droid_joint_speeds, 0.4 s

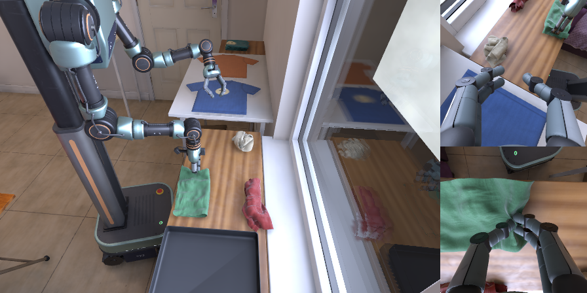R joints -8 -5 90 -3 -82 -78, 368 -204 27, 1 2 -100, 22 98 2, 0, tips 0 -6 146, 12 7 147, -12 7 148. L joints 16 5 86 44 -93 14, 528 123 211, 11 -63 -77, -99 -16 0, 30, tips 0 24 146, 12 -23 147, -12 -23 147. Torso joints 826. Base. Camera 310 -978 846, 16 73 -66, 98 -20 1

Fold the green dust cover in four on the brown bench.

[-0.07, 0.19, 0.29, 0.33, -0.19, 0.00, 1.00, 0.000, 0.000, 0.000, 0.000, 0.000, 0.000, 0.000, 0.000, 0.000, 0.00, 0.00, 0.00, 0.00, 0.00, 0.00, 0.76, 0.000, 0.000, 0.000, 0.000, 0.000, 0.000, 0.000, 0.000, 0.000, 0.000, 0.000, 0.000, 0.000]
